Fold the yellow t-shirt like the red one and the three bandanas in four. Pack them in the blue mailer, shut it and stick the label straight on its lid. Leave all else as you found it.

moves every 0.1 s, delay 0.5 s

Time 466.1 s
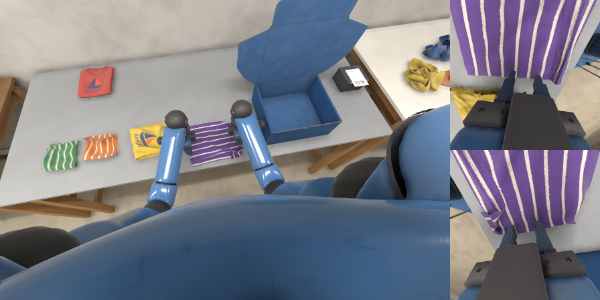C566 R516694348500600500481500598040e545649275 L460695337501600500518500402040e449648259

R500501500 L501501499500499500500
R500502501 L503502498500498500500
R501505501500499500500 L506505497500497500500
R501507501500498500500 L507507496500496500500
R501506501500498500500 L506505497500497500500
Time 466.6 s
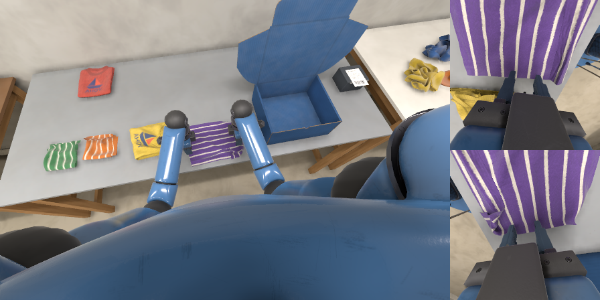C566 R516695348500600500481500598040e545649275 L459695337501600500518499402040e449648259

L504503498500498500500
R500501500
hold
hold
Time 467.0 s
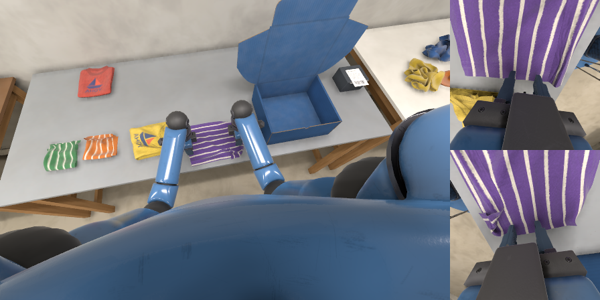C566 R516695349500600500481500598040e545649275 L460696337501600500520500402040e449648258

hold
R500500500 L500500500
R500502500 L500501500
R500503500 L500502500
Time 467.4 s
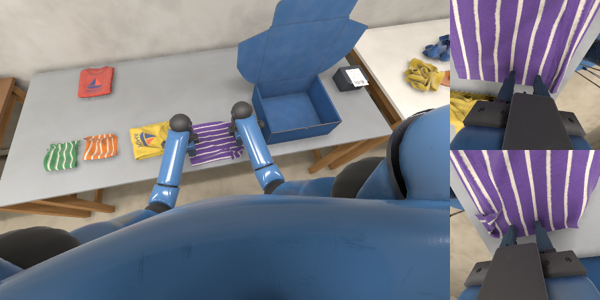C566 R517698349500600500479500598040e545649275 L463698336501600499525499403040e450648258

R500503500
R500503500
L500502500
hold
L500502500
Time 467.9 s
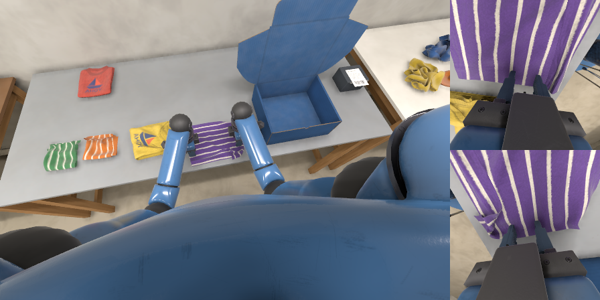C566 R517698349500600500479500598040e545649275 L463698336501600500525499403040e450648258

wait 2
R500503500500500500497 L500503500499500500497
R500503500500500500496 L500503500499500500508
R500503500499500500508 L500502500
hold
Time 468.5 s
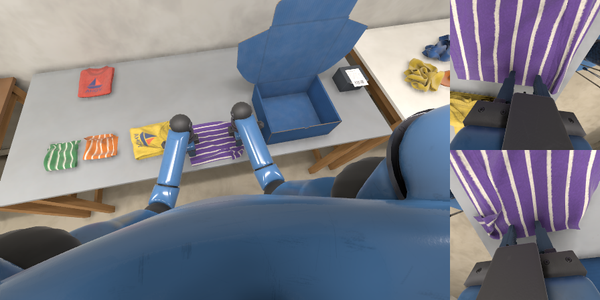C566 R517698349500600500479500598040e545649276 L463698336501600500525500403040e450649258

hold
R500503499500500500497 L500503500500500500497
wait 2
L500502500499500499497
R500503500499500500497
L500503500500500500497
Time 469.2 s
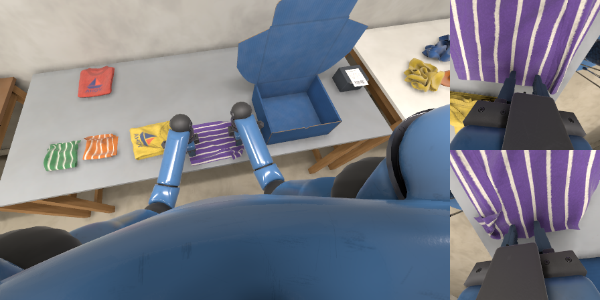C566 R517698349500600500479500598038e545649276 L463698336500600500525500403038e450648258

R501503500500500501497
L500502499499500500497
R500503500499500500497
L500503500500500500497
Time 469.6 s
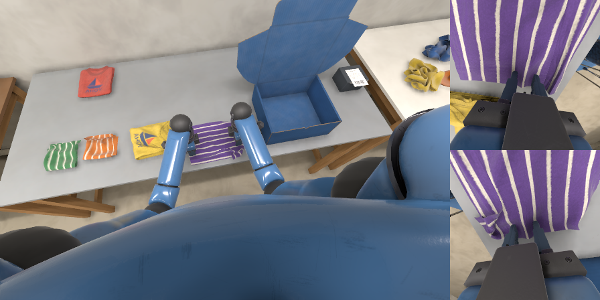C566 R517698349500600500479500598034e545649276 L463698336500600500525500403032e450649258

R500503500500500500497
L500503500499500500497
R500503499500499500497
L500502500500500499497
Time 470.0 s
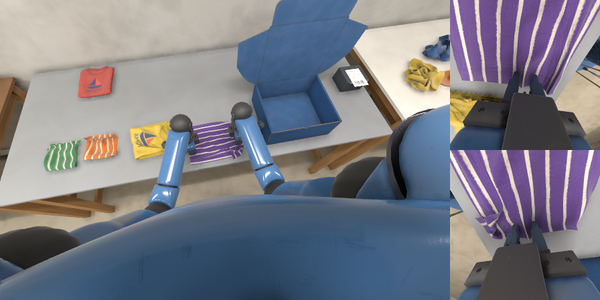C566 R517698349500600500479500598028e545649276 L463698336500600500525500403026e450649258

R500503500499500500497
L500503500500500500497
R501503500500500500497
L500503500499500500497
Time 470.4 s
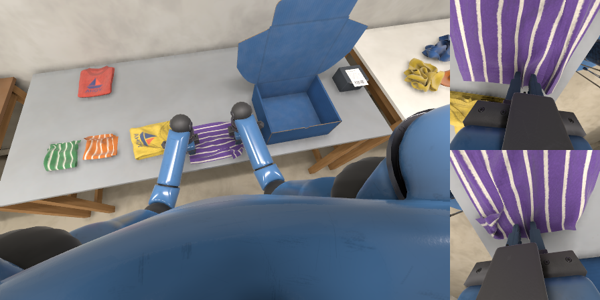C566 R517698350500600500479500598022e545649276 L463698336500600500525500403020e450648258

R500504500499500500497
L500503500500500500497
R500503500500500500497
L500503499499500500497
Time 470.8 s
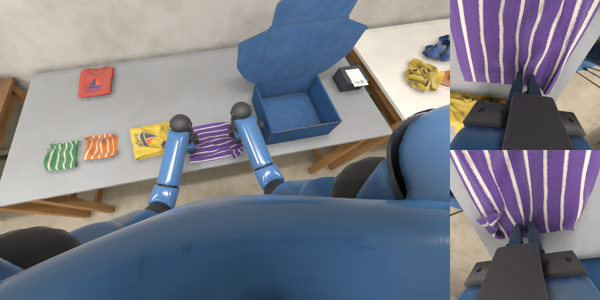C566 R517698349500600500478500598016e545649276 L463698336501600500525500403014e450649258

R500503499499500501497
hold
hold
hold
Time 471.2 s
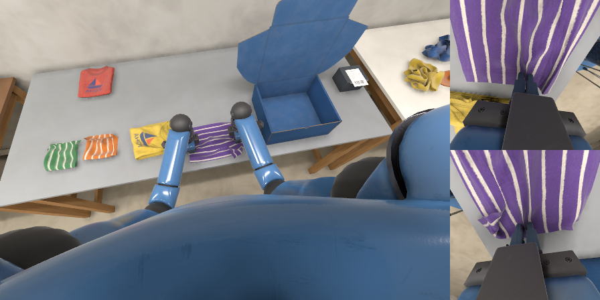C566 R517698350500600500478500598011e545649276 L463698336500600500525500403007e450649258

hold
R501504499500500500508 L500504500
hold
hold
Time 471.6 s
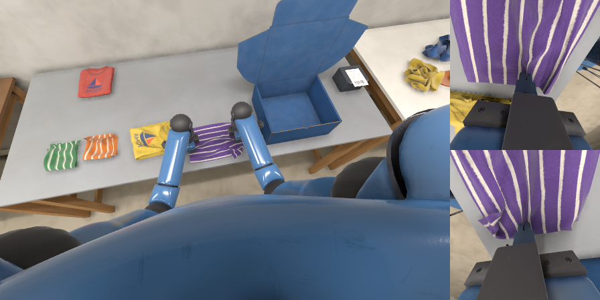C566 R517698349500600500478500598002e545649276 L463698336500600500525500403002e450648258

L500503499
R500503499
hold
L500504499
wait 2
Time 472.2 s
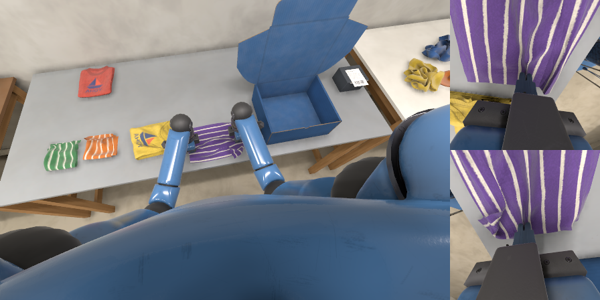C566 R517698350500600500478499598002e545649276 L463699336500600500525500403002e450648258

hold
R501501500499500500505 L500502499500499499497
R501499500500499500500 L500499499501499499500
R500494500501499500500 L500494500502499500500
R500488499502499500500 L500488500502498501505
R500482499503499501500 L500482499503498501500
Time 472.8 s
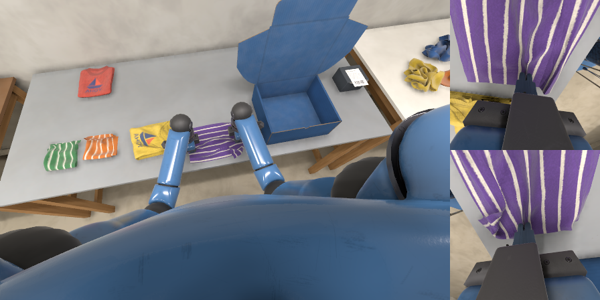C566 R517698349500600500478500598002e545649275 L463698336500600500525500403002e450648258

R500479500504500501500 L500478499504500501500
R500475500505500501500 L500476500505500501500
R500474501506500501500 L500474501506500501500
R500473501506500501500 L500473501506501501500
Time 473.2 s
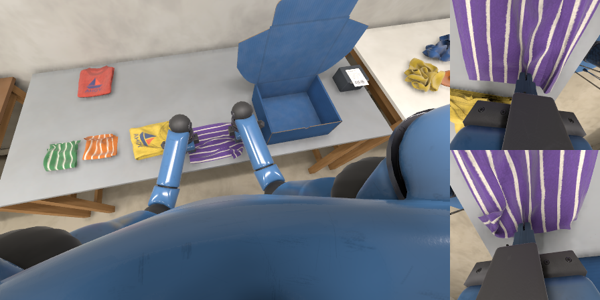C566 R517697349500600501477499597002e546649275 L463697336500600502527502404002e450649256

R501473500505501501500 L500474502505501502500
R502474499505503501500 L500474505505502502500
R503475499506505502500 L501474508505505502500
R503476498505507503500 L501476511505507502500
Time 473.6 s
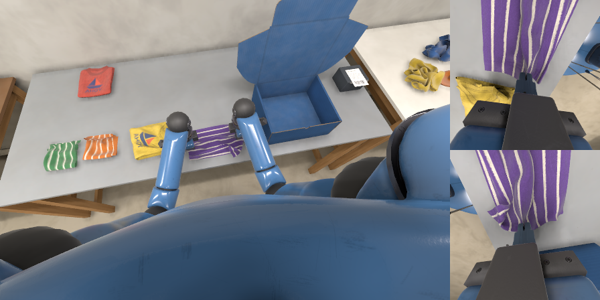C566 R517687349498600508477492597002e546650273 L463687336499600508528508404002e450649255

R504477497505509503500 L502477514505508503500
R506482495504511503500 L503482516505511504500
R507487493503513504500 L505487518505513504500
R507492491503514505500 L507492520504514504500
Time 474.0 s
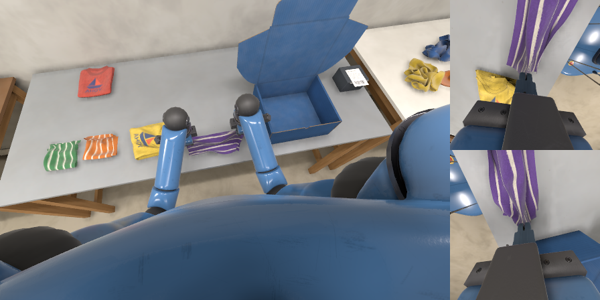C566 R517676349497599515479484596002e547650272 L463676337497599516525516405002e450649255

R507496490502514505500 L508495520504515503500
R506497489500515505500 L509497519503515503500
R505497489500515505500 L510497519503515503500
R504498489500515505500 L511498518502515503500
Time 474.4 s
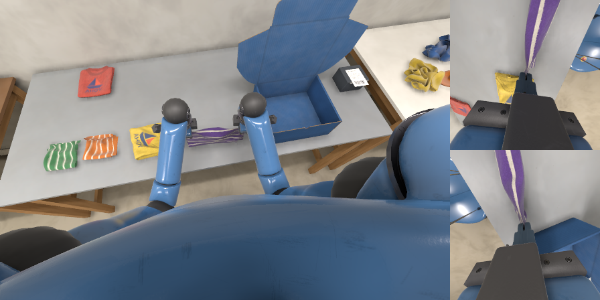C566 R519666348495597523493476597002e547650270 L464667343495597524511524404002e451648260

R503499489499515506500 L511498518502515504500
R502499488499514506500 L512499517502515504500
R501499488499514505500 L513499516502515504500
R500499488499515505500 L513499515501515504500
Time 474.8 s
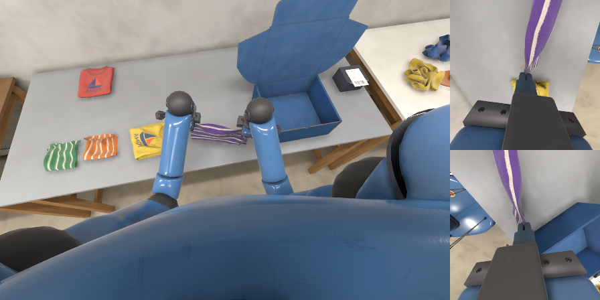C566 R522664343493596528519474595002e550651264 L467664352496595530486530406002e453646265

R499499489499515505500 L514499515501515504500
R498500489498514506500 L514499514501515504500
R497500489498514506500 L515499513501515504500
R496500490498515505500 L516500512500515504500
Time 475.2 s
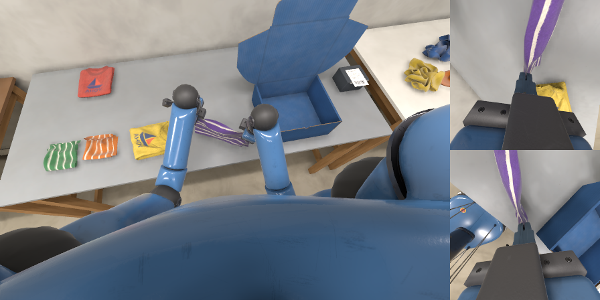C566 R524663338491595529542477588002e552651259 L473664360498594533463530412002e455644271

R495500490498515505500 L516500512500514504500
R495500490498514505500 L516499511501514504500
R494500491498514505500 L517499509501515505500
R493500491498515505500 L518500509501515505500
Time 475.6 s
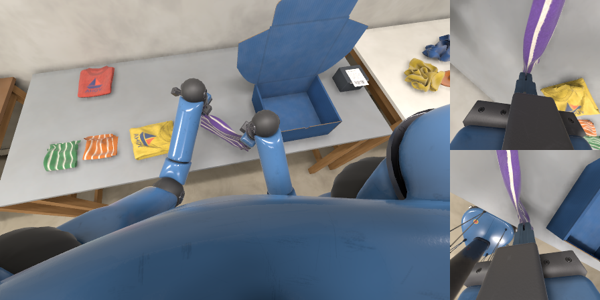C566 R523663333490595528562484577002e554651254 L479663367500594535442528424002e458641276

R493500492498515505500 L518500508501515505500
R492500493498515506500 L518500507501515504500
R491500493498514506500 L518500506500514504500
R491501494498513505500 L517501505500513505500
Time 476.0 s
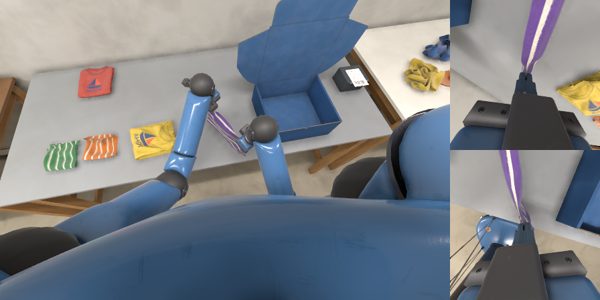C566 R521663328489595528579491561002e555651251 L486663372502594535425524439002e461638280

R492501495498512504500 L515500504501512504500
R493501496499510503500 L513500503501510503500
R495500497499508503500 L510500502500508503500
R497500498499506502500 L507500500500506502500
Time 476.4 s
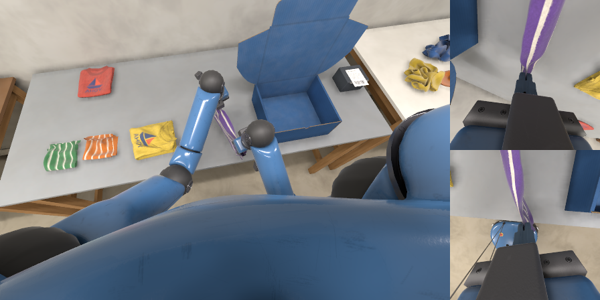C566 R517663325488595528591500541002e557650250 L494664375503593535411519458002e464636284

R498500499 L504500500
R499500499500501500500 L502500500500501500500
hold
hold
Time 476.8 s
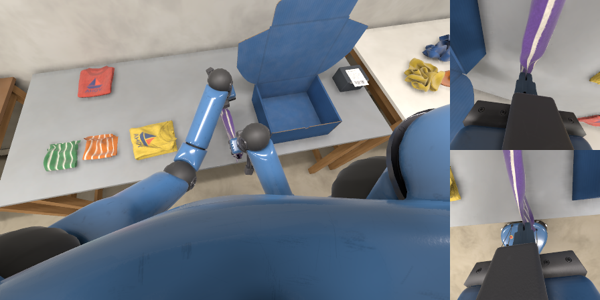C566 R514663323487595528596505527002e557650249 L500664377503593536405514473002e468633286

hold
hold
R499501500 L499501499
R497503500 L498503499
R495505499499500500500 L495505499
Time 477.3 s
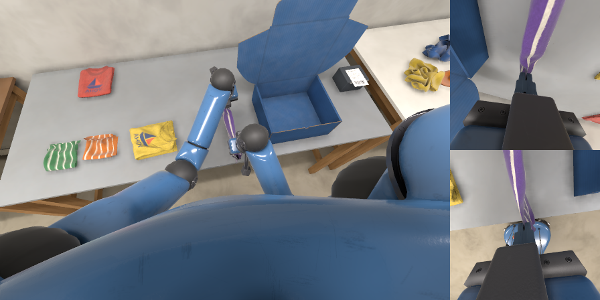C566 R513664323487595528598507521002e558650249 L502664377503594535403512478002e469633287

R492506498 L491507498499501500500
R487507497499500500500 L487507497498501499500
R483508497498500499500 L484507497
R481507496497500499500 L481507496499500498500
R479506496497500499500 L479508495498500498500
R478507495497500499500 L478507496498500498500
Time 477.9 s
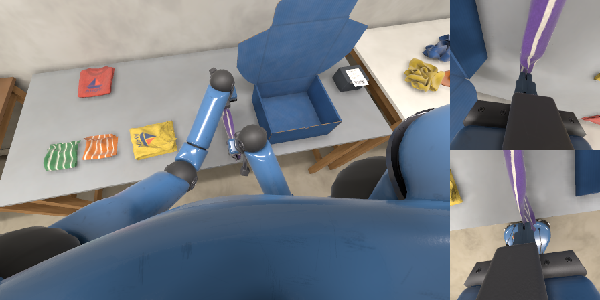C566 R512665322487595527598507521002e558650250 L501665377503594535403512478002e468633286

R478507495497500499500 L478507496498501498500
R479507495497500499500 L479507495498501498500
R479507496498500499500 L479508495498500498500
R479508496498500499500 L479509495498500498500
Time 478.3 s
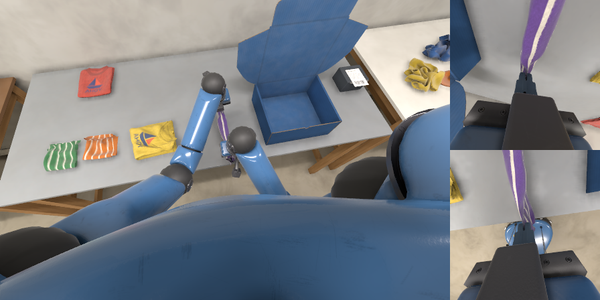C566 R505668321489596525598506521002e557651253 L494669375505594533403513479002e464636284

R479510496497500499500 L480509496498500498500
R481511496497500498500 L481511496498501498500
R482512496497500498500 L481514496497501498500
R483514496497500498500 L483515496497500497500
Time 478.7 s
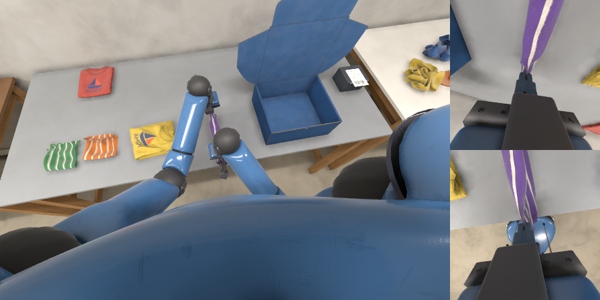C566 R497671319490597521598505520002e553651258 L486671374508595530403515479002e459638282

R484516496496500498500 L484516497497500497500
R485517496496500498500 L485517497498501498500
R486518497496500498500 L486518497498501498500
R486518497497500498500 L487518496497500498500
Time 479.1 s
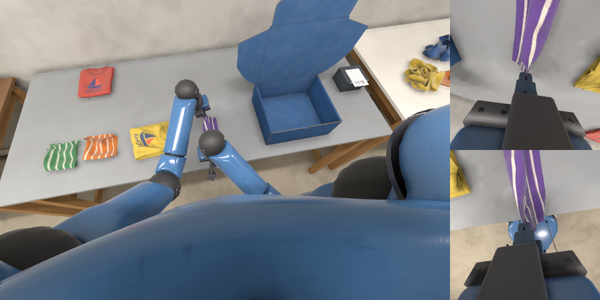C566 R487676317493598517598503520002e548651262 L476676372512596527404518479002e454640280

R487518497497500498500 L487518497497500499500
R489518498497500498500 L489518498497501499500
R491516498497500498500 L490516498497501498500
R493513498498500499500 L492513498497500499500
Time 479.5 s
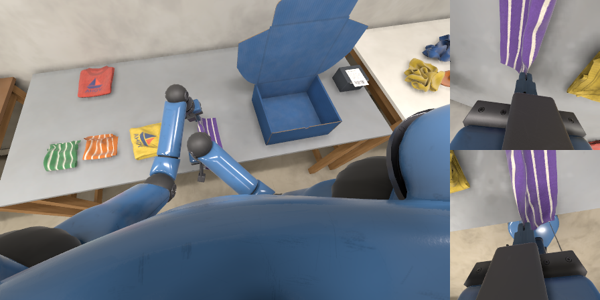C566 R480683316497599511598501520002e543650265 L468683370516596523405521479002e451641278

R494510498498500499500 L495511498
R497507499 L497507499499500500500
R499504500 L498504499
R499502500 L499502500
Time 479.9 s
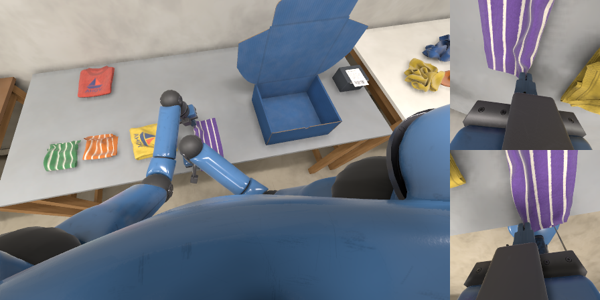C566 R474691315500600506598498520002e539650267 L463692369519597518405522479002e448641279

hold
hold
hold
R501499499 L501499499
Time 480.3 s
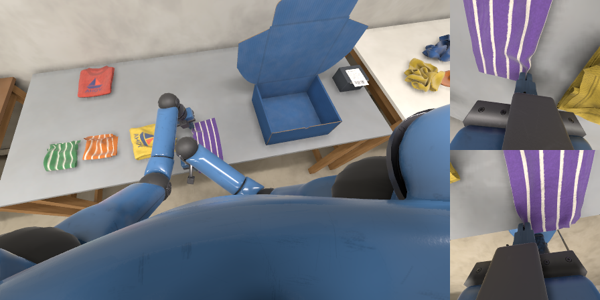C566 R471696314502600503598497520002e536649269 L460697368520597515405523478002e447640279

R501500498 L501499498
R501500497 L501500497
R501500496 L501500496
L500500496
R500500498
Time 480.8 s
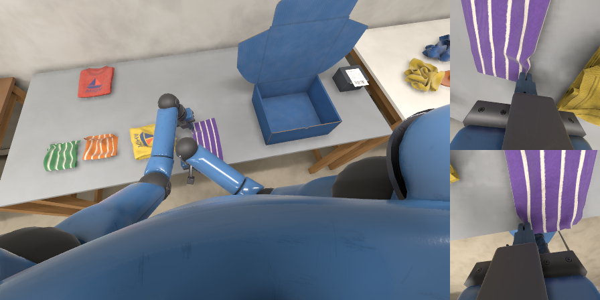C566 R471697314502600503598497520002e536649269 L460697368520597515405523478002e447640280

L500499499500500499500
R500499499
L500500500
hold
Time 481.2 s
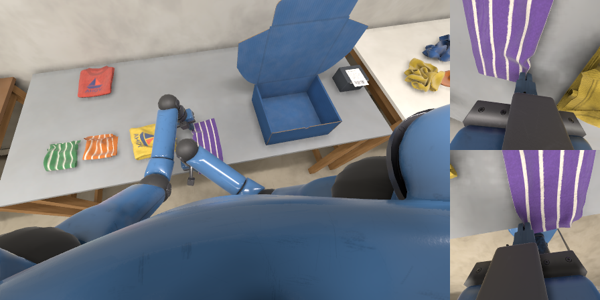C566 R472697313502600504598497520002e537649268 L460697367520597515405523478002e447641278

hold
R500499500500500499540 L500498500500500500540
R500498500500500499540 L500497500500500500540
R500497500500501500540 L500497500500500500540
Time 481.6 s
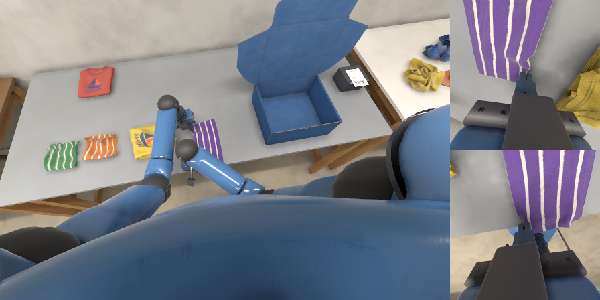C566 R472697312502600504598497520002e537649268 L460697366521597515405524478002e447641278

R500497500500501500540 L500497500500500500540
R501497500500500500540 L500497500500500500540
R501496500500499500530 L500496500500500500527
R502492501501496501500 L499492499501498501500
R504488502503493503500 L498486499502495502500
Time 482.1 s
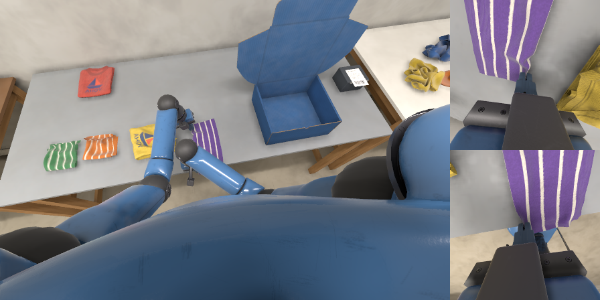C566 R471696312503600503598496520002e537649268 L460697367521597515405524478002e447641278

R508485502504490503500 L497483497503493502500
R511484503505489503500 L496482495503493502500
R513487504505488503500 L495484493503492502500
R514492504506487503500 L495487492504490501500
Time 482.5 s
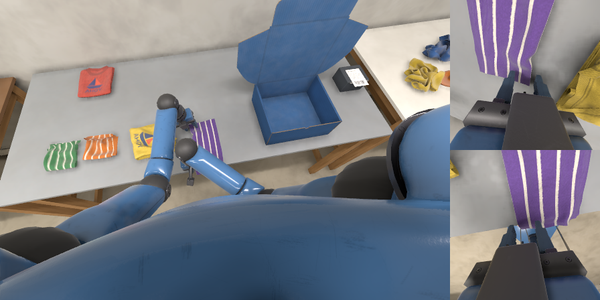C566 R472695312503600503598496520042e537649268 L460695367521597515405523478042e447641278

R512496504507487501500 L496492490504488499500
R511498503507487499500 L498494489503487497500
R511499502507487499500 L498496486503486496500
R512500502507487499500 L498496483503486496500
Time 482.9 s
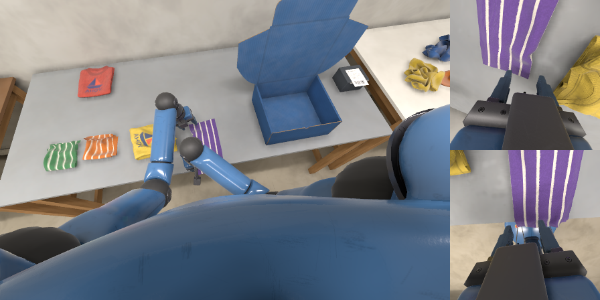C566 R474690313498600508595499531055e541650265 L459690366517597520407522471055e447643274

R513499502507487499500 L499496479503486496500
R514498501507487499500 L499497477504486496500
R514499501507487499500 L499497475504486497500
R514500501507487499500 L500497474503486497500
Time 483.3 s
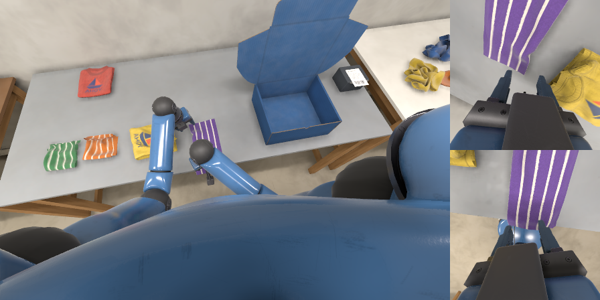C566 R480686315493598518586497551055e548651261 L457684361513595528414525456055e447646267

R513499500507487499500 L501498474503486496500
R512499500507487499500 L501498474503486496500
R510499500507487499500 L502498475504486496500
R508499499507487499500 L503499476504486496500
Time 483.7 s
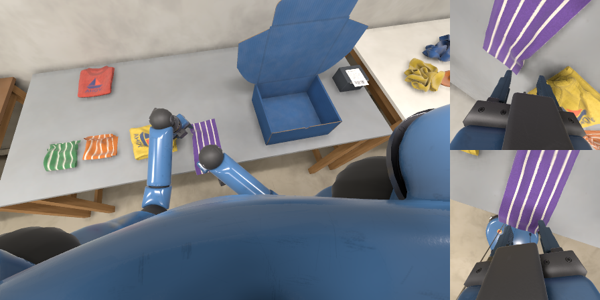C566 R486686316490596526574489567055e555651256 L456683352512593536427533440055e447649254

R505499499508488498500 L504499478503486496500
R504500499508488497500 L504499479503487495500
R503501498508488496500 L506501480504488494500
R502502498508489495500 L508503481504488494500
